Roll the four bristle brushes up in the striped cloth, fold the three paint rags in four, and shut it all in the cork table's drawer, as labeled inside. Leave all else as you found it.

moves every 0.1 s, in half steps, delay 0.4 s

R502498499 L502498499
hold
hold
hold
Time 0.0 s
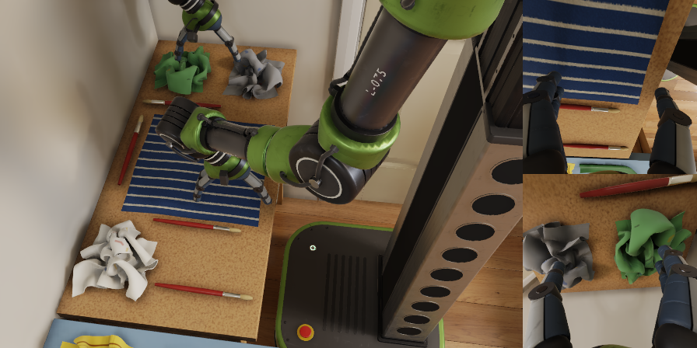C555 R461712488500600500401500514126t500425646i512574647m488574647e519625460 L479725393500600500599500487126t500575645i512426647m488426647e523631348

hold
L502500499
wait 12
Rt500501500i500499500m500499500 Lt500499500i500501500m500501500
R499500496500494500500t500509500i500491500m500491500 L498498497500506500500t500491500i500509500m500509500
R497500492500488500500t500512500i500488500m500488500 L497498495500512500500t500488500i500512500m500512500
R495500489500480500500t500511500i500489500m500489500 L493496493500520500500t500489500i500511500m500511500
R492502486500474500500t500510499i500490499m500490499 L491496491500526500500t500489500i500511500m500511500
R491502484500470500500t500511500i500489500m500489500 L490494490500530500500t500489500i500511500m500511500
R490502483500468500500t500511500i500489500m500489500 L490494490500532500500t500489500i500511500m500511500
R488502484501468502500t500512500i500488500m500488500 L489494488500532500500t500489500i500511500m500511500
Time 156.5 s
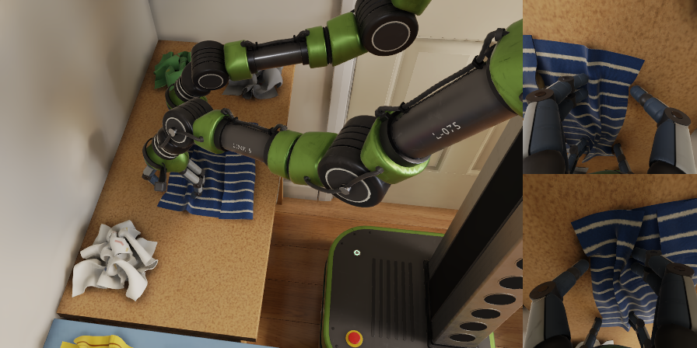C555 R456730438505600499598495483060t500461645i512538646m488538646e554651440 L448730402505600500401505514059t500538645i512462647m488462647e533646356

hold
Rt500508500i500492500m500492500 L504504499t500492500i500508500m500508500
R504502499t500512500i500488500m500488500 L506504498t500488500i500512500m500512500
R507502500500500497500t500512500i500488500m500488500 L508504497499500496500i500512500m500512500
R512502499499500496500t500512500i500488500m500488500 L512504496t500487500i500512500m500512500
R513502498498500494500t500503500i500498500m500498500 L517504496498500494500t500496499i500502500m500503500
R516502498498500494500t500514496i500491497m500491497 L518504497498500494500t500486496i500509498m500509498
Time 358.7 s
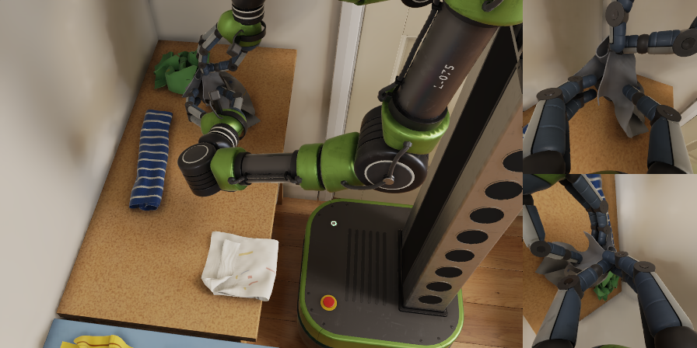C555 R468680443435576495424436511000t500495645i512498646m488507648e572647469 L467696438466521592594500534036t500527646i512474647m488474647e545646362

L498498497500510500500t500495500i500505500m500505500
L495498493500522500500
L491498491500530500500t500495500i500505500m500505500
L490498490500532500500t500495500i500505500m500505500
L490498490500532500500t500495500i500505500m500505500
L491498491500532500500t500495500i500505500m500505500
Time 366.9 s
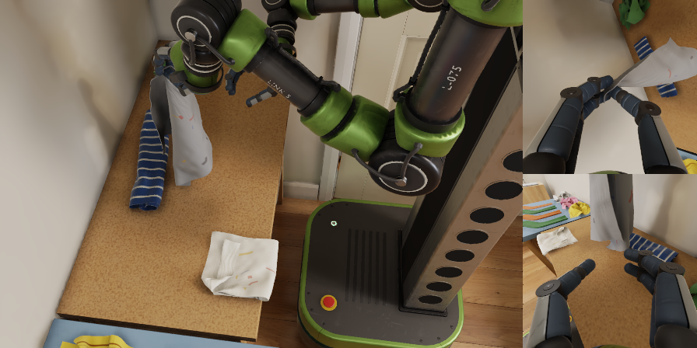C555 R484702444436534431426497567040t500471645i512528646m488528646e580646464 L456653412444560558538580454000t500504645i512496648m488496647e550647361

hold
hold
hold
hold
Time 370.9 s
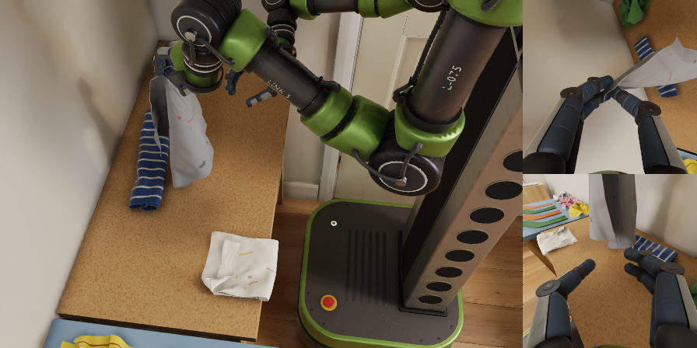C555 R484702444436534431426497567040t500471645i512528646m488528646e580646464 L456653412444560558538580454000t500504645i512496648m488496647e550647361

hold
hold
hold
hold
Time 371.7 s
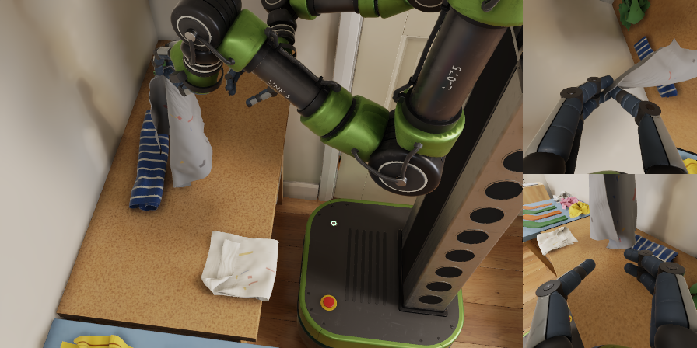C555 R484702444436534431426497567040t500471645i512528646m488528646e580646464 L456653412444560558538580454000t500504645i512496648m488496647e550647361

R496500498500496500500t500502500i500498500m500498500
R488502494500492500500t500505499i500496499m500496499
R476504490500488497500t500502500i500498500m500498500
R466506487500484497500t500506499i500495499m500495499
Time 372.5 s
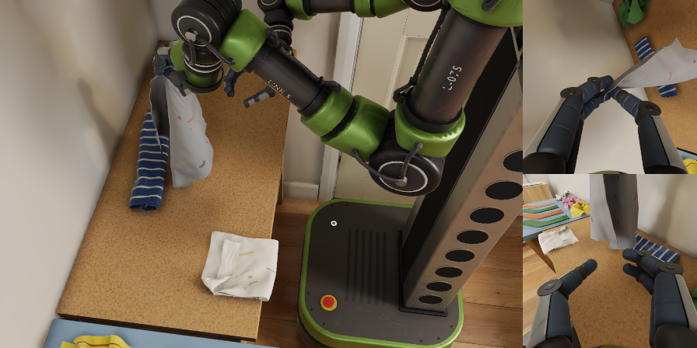C555 R482702443439535429423497564035t500474645i512525646m488525646e575647467 L456653412444560558538580454000t500504645i512496648m488496647e550647361

R460506482502480496500
R462506481500480497500
R467506477500482497500
R472504471500486497500
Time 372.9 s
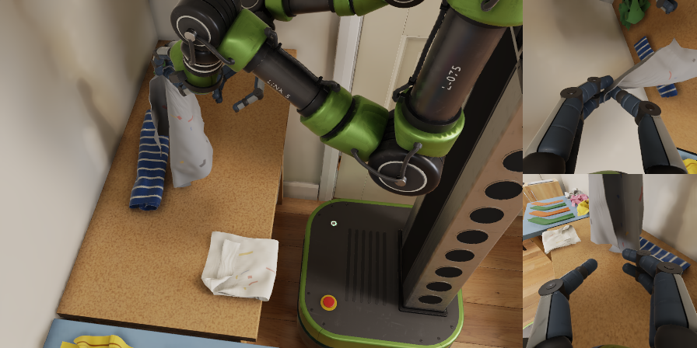C555 R476703440447536423418498556035t500473646i512526647m488526647e566647470 L456653412444560558538580454000t500504645i512496648m488496647e550647361

R479504461
R486504453
R490504448
R493504449
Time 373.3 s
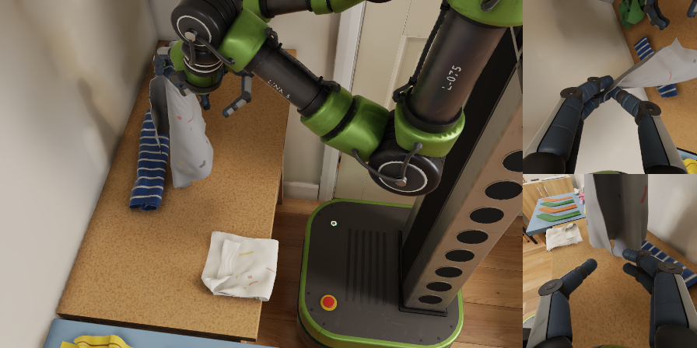C555 R470704437456537418412500547036t500473646i512526647m488526647e554646473 L456653412444560558538580454000t500504645i512496648m488496647e550647361

R495502455
R497502465
R499500478
hold
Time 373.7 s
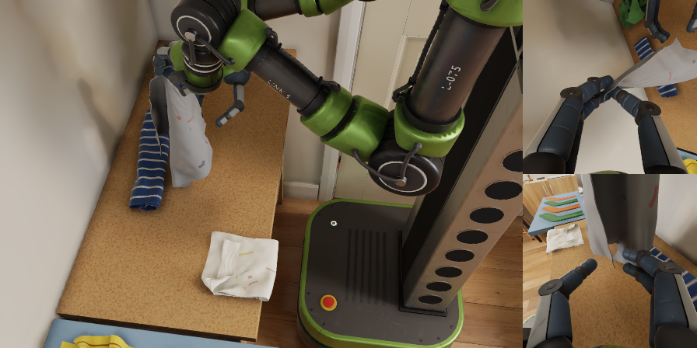C555 R467705429460538417410500544036t500473646i512526647m488526647e549645472 L456653412444560558538580454000t500504645i512496648m488496647e551647361

hold
hold
hold
hold
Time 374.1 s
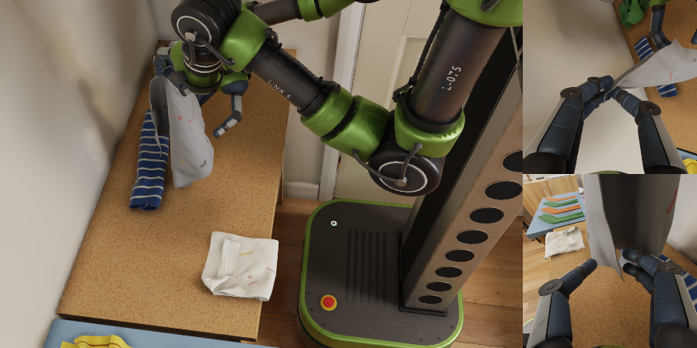C555 R466706424459538417410500544036t500473646i512526647m488526647e549645471 L456653412444560558538580454000t500504645i512496648m488496647e551647361

R498500501500494500500t500502500i500498500m500498500
R498500504500490500500t500505500i500495500m500495500
R495500506501486502500t500505500m500495500
R495498506500484500500t500505500i500495500m500495500
R495498506500484500500t500505500i500495500m500495500
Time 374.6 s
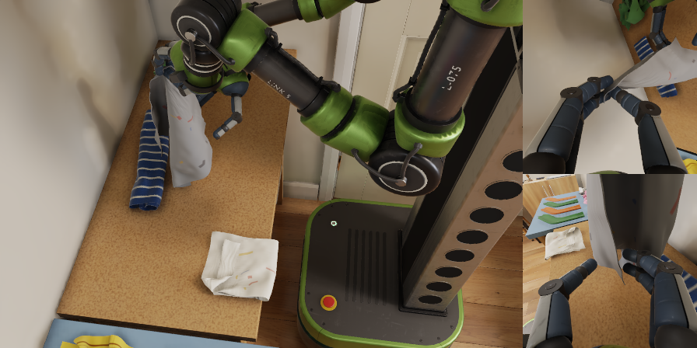C555 R466706424459538417410500544036t500473646i512526647m488526647e549645471 L456653412444560558538580454000t500504645i512496648m488496647e551647361

R493498505500484500500t500505500i500495500m500495500
R495498503500488500500t500505500i500495500m500495500
R497498502t500505500i500495500m500495500
R497498502t500505500i500495500m500495500
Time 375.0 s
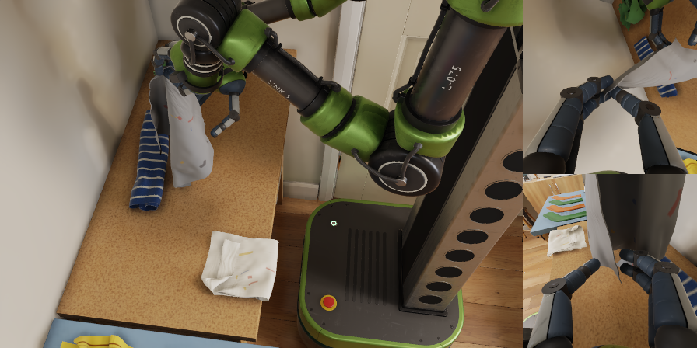C555 R465706424465538414408500538026t500478646i512521647m488521647e544643471 L456653412444560558538580454000t500504645i512496648m488496647e551647361

R497498502t500505500i500495500m500495500
R496498501t500505500i500495500m500494500
R496500501t500505500i500495500m500494500
Rt500505500i500495500m500494500
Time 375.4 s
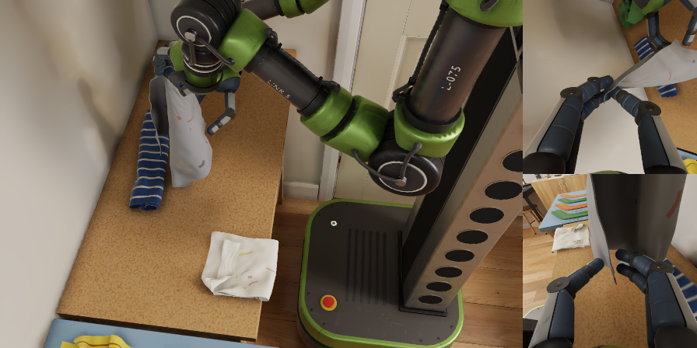C555 R464706425471537412405500531015t500484646i512516647m488516647e538641472 L456653412444560558538580454000t500504645i512496648m488496647e551647361

R498498501t500505500i500495500m500494500
Rt500505500i500495500m500494500
Rt500506500i500494500m500494500
Ri500494499m500494499
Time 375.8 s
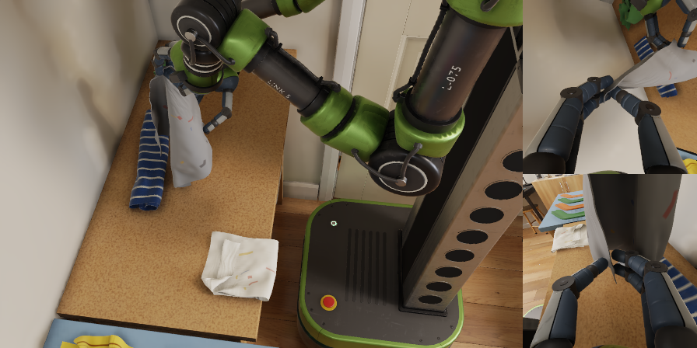C555 R463706425471537412405500531003t500490646i512510647m488510647e536641472 L456653412444560558538580454000t500504645i512496648m488496647e551647361

Rt500507497i500494498m500493497
Rt500516492i500487494m500486493
Rt500523487i500482491m500480490
Rt500524486i500480490m500479489
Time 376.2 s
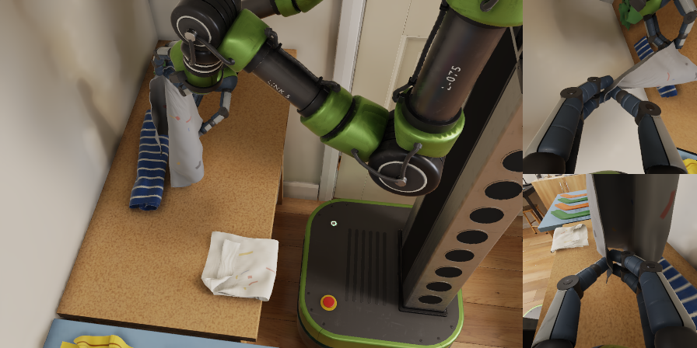C555 R463706426471537412405500531000t500493647i512506648m488506648e536641472 L456653412444560558538580454000t500504645i512496648m488496647e551647361

Ri500481490
hold
hold
hold
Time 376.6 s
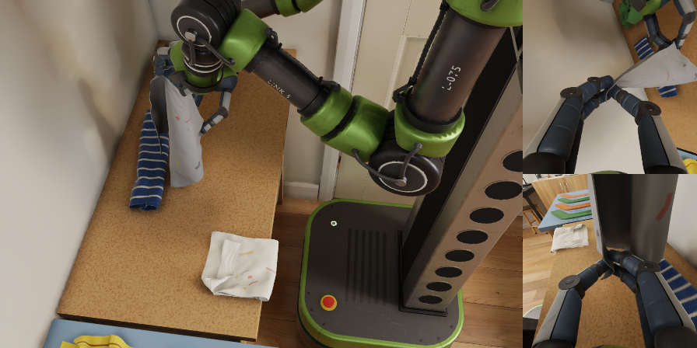C555 R463706426471537412405500531000t500495646i512504647m488504648e536641472 L456653412444560558538580454000t500504645i512496648m488496647e551647361

hold
hold
hold
hold
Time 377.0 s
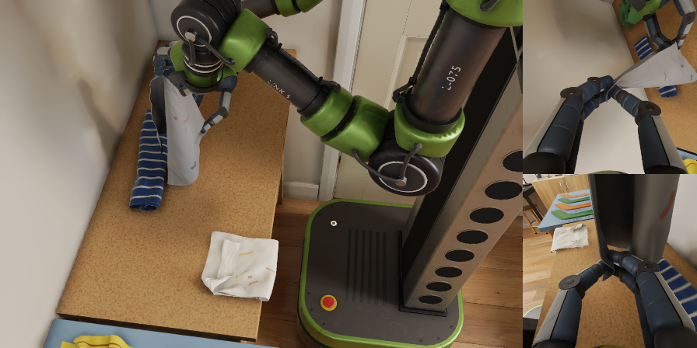C555 R463706426471537412405500531000t500495646i512504647m488503648e536641472 L456653412444560558538580454000t500504645i512496648m488496647e551647361

hold
hold
hold
R501492504505500507500 L508500494503494498500
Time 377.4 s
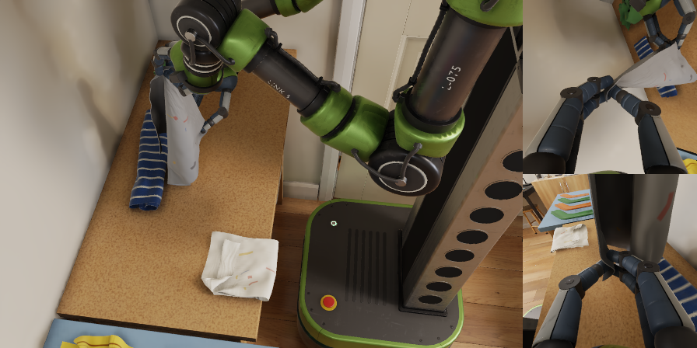C555 R463706426471537412405500531000t500495646i512504647m488503648e536641472 L456653412444560558538580454000t500504645i512496648m488496647e551647361

R500482510511500512500 L515502490507488495500
R497468517518500519500 L524506483513478491500
R498458521523498525500 L531508478518470487500
R497448527526498530500 L535508473524464485500
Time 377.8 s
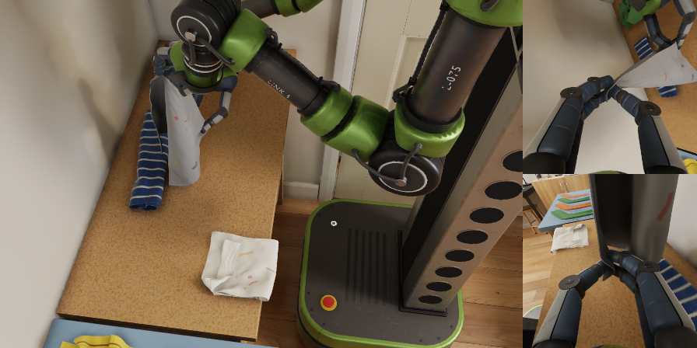C555 R463706426471537412405500531000t500495646i512504647m488503648e536641472 L456653412444560558538580454000t500504645i512496648m488496647e551647361

R495446528528498532500 L536508472526462484500
R496446530528500532500 L539510472526462484500
R494446529528500532500 L543510474524462483500
R495448528528500532500 L547510479524462483500
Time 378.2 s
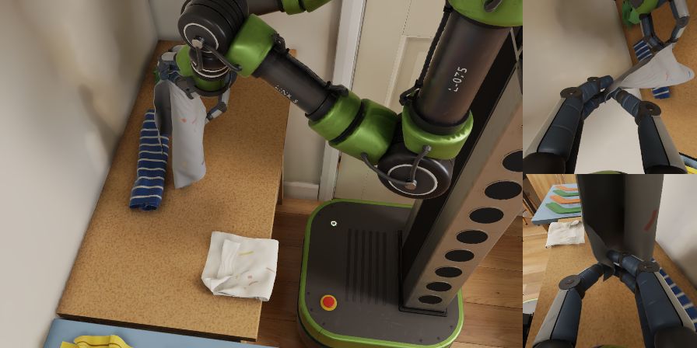C555 R462702428468542415405490530000t500495646i512504647m488503648e542643472 L458654410441559555546581462000t500504645i512496648m488496647e555647359

R494448526528500532500 L547508484524462483500
R495450521528498532500 L545508490522462482500
R492450516528496532500 L539506497519460482500
R490454510528488529500 L537506503517460478500
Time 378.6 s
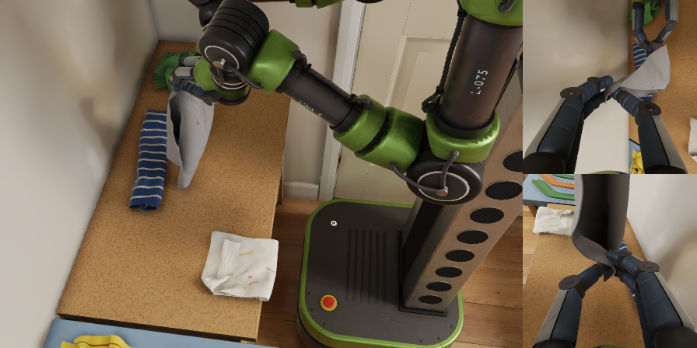C555 R461693433460549423410466526000t500496646i512503647m488503648e553645471 L465656405435557550560579488000t500504645i512496648m488496647e567646355

R489458505526482526500 L536504506515460477500
R490460503526478523500 L539504509514460478500
R489460498526476523500 L544504513514460478500
R491460494526476523500 L546504514514460478500
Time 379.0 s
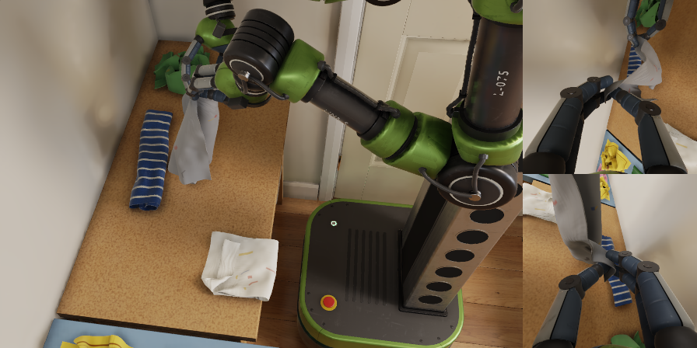C555 R459685437452553430417447517000t500496646i512503647m488503648e558646470 L472657403430559541568573511000t500504645i512496648m488497647e575645352

R489460491525474524500 L548504515517460478500
R489462491525474524500 L548506515517460478500
R489462491526474523500 L545504515517460478500
R489464491526476523500 L542504514515460477500
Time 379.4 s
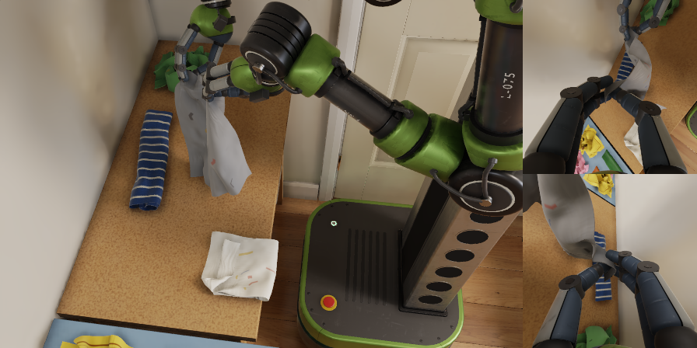C555 R457680437452556432423436502000t500496646i512503647m488503648e556646470 L477658404430564532571563530000t500504645i512496648m488497647e577644350

R489464491526476523500 L539504514515460477500
R490466490527476525500 L538504515514460478500
R491470491527474525500 L536502516514460478500
R494474492526474523500 L538502519515460480500
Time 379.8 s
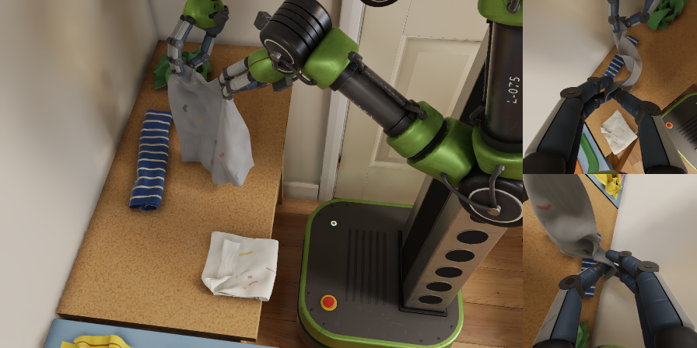C555 R456674436454559434433428481000t500496645i512503647m488503648e554646469 L484659407432570522569551551000t500504645i512496648m488497647e579643345

R494474492523474523500 L543502523517460483500
R495474489521470519500 L547502528518458484500
R494472485516466516500 L548504532518458484500
R497476482514464512500 L545504532518458484500
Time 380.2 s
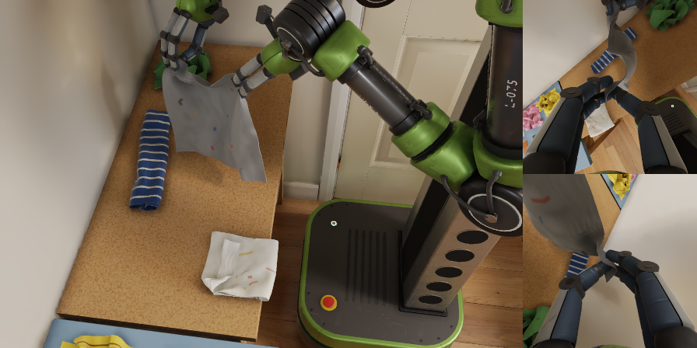C555 R454668435455563437447424462000t500497645i512503647m488503648e552645468 L490660409437577513561538569000t500504645i512496648m488497647e578642341

R499480481511462509500 L540502533520458486500
R501488480512460506500 L539502531520458486500
R502490482510460507500 L539502531520458486500
R504492485509464506500 L533502526517464486500
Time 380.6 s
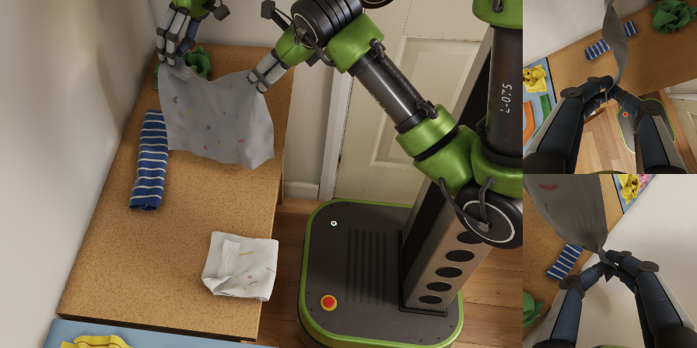C555 R452664433458566437463425445000t500497645i512503647m488503648e550645467 L497660413443582506546526585000t500504645i512496648m488497646e576641336

R504494488508472504500 L527500520512472489500
R504496492505482504500 L516500513508482494500
L510500507
hold
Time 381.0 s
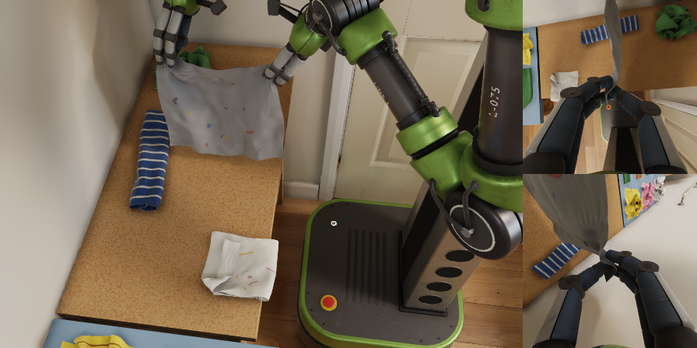C555 R452662430469568434480427434000t500497645i512503647m488503648e545644465 L503661418449586502526513596000t500504645i512496648m488498646e572641333

hold
hold
hold
hold
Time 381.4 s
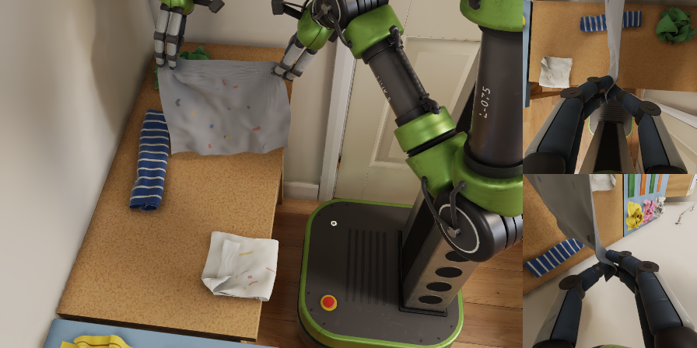C555 R453662428476570433490429430000t500497645i512503647m488503648e543643465 L506661420453588501514507599000t500504645i512496648m488498646e569642332

hold
hold
hold
hold
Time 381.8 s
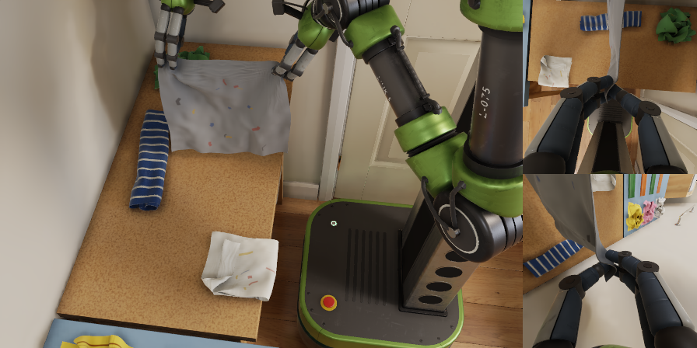C555 R453662428476570433490429430000t500497645i512503647m488503648e543643465 L506661420452588501514507599000t500504645i512496648m488498646e569642332

hold
hold
hold
hold
